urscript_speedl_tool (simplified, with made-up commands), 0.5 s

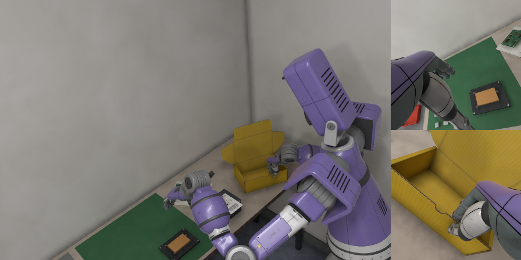R 231 1221 1387, 0 100 0, -42 0 91, 0, tips 15 40 124, 20 54 125, 4 52 125, -13 50 122. L -177 1010 1002, 0 100 0, 82 0 -57, 96, tips 15 12 123, 21 -106 124, 4 -106 125, -13 -107 122. Base. Camera 1291, -7 55 83, 99 13 0

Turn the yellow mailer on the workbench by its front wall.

right: speedl(in_tool([-0.008, -0.005, -0.001, 0.00, 0.01, -0.56]), a=5)
right: rq_move(255)
right: set_thumb([0.000, 0.000, 0.000])
right: set_index([-0.001, -0.003, -0.001])
right: set_middle([0.000, 0.000, 0.000])
right: set_ring([0.000, -0.003, -0.001])
left: speedl(in_tool([0.000, 0.000, 0.000, 0.00, 0.00, 0.00]), a=5)
left: rq_move(0)
left: set_thumb([0.000, 0.000, 0.000])
left: set_index([0.000, 0.000, 0.000])
left: set_middle([0.000, 0.000, 0.000])
left: set_ring([0.000, 0.000, 0.000])
set_base([0.000, 0.000, 0.000])
